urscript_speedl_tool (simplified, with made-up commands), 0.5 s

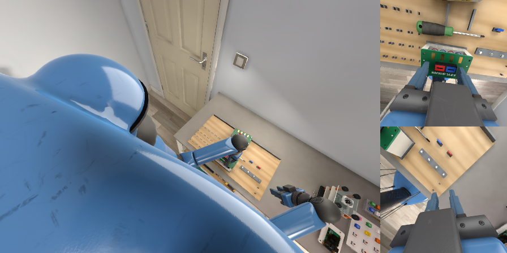R 442 728 24, -7 96 29, 97 0 25, 30. L 226 765 213, 1 100 -1, 74 -1 -68, 70. Base. Camera 874, 0 88 48, 100 0 0

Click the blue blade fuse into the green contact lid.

right: speedl(in_tool([0.154, 0.012, 0.155, 0.11, -0.29, -0.67]), a=5)
right: rq_move(213)
left: speedl(in_tool([-0.013, -0.185, -0.054, -0.20, 0.10, 0.67]), a=5)
left: rq_move(173)
set_base([0.000, 0.000, 0.000])
